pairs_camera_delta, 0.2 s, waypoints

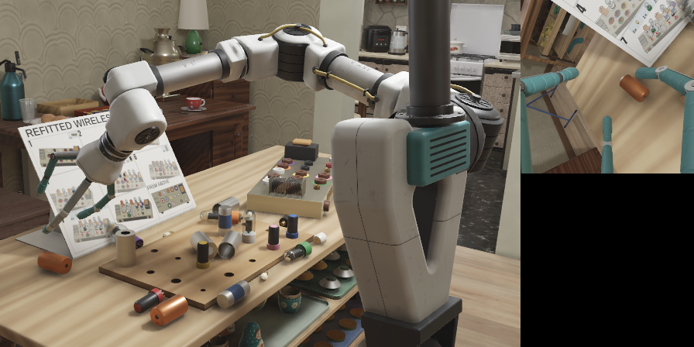R -398 73 1202, -65 57 50, 61 79 -11, 91, tips 0 -52 200, 45 26 199, -45 26 199. Base. Camera 548, 3 -96 -28

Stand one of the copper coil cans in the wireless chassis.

position x=-1 y=+11 z=+4 rotation rx=-0.8 ry=-0.3 rz=-0.1 grip=-30 thumb thumb_x=+0 thumb_y=+16 thumb_z=-2 index index_x=-20 index_y=-11 index_z=-3 middle middle_x=+20 middle_y=-11 middle_z=-3 | base forward=+0 left=-1 turn_left=+0.0
